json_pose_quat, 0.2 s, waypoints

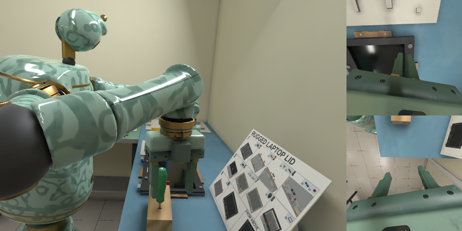R 360 -362 236, 1 0 -100, 99 13 1, 66. L 577 287 81, 0 1 -100, 93 -38 0, 9. Base. Camera 258 -793 488, 21 96 -21, 98 -20 7
{"right": {"position": [0.360, -0.362, 0.236], "rotation": [0.003, 0.661, 0.751, 0.002], "gripper": 0.066}, "left": {"position": [0.577, 0.287, 0.081], "rotation": [0.003, -0.829, -0.559, -0.003], "gripper": 0.009}, "base": [0.000, 0.000, 0.000]}

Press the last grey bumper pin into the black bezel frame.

{"right": {"position": [0.360, -0.362, 0.235]}, "left": {"position": [0.541, 0.270, 0.116], "gripper": 0.049}}
